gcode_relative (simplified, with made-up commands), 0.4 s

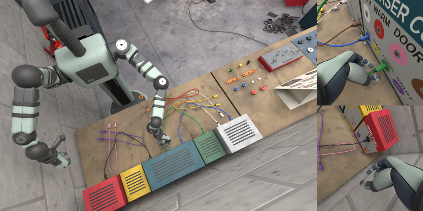R 493 -283 316, -40 -20 -89, 90 8 -42, 12, tips 12 22 104, 13 56 105, 5 37 63, -8 34 56. L 637 199 70, 57 -38 -72, -2 -89 46, 13, tips 13 -22 105, 13 -59 104, 5 -36 62, -8 -34 55. Base. Camera 731 197 1092, -35 8 -93, 41 91 -8

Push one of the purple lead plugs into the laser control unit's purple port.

T1 G91 G1 X-0.3 Y0.4 Z0.2 A0.0 B0.0 C0.0 S12.6
T2 G91 G1 X-35.4 Y-19.2 Z47.6 A4.3 B-0.2 C-16.8 S12.3
M100 (base) -0.2 0.1 0.0
